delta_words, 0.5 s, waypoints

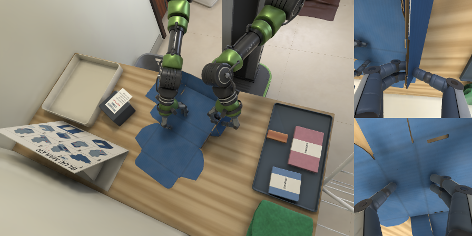R -167 864 368, 14 99 -10, 69 -3 72, 70, tips 0 -44 144, 12 43 145, -12 43 146. L 22 782 301, -23 96 -17, 81 10 -58, 0, tips 0 7 126, 12 -8 129, -12 -10 129. Base. Camera 884, -17 90 39, 98 19 0

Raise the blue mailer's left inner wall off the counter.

R right 2 down 11 away 3 ccw 1 close 27t500514485i500485485m500485485 L left 1 down 2 tipaway 0 open 1t500502500i500498500m500498500 B500500500
